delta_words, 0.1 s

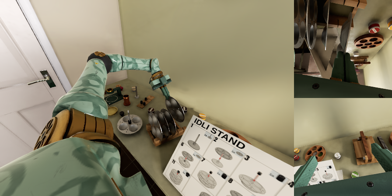R 455 83 -157, 63 50 60, 69 -1 -72, 110. L 122 317 473, 43 72 -54, 87 -18 46, 1. Base. Head 59 34. Camera 537, 0 56 83, 100 0 0

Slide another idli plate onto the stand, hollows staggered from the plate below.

R right 0 L left 11 up 9 away 2 tipaway 5 ccw 3 tipright 6 close 1 B500500500 E500500
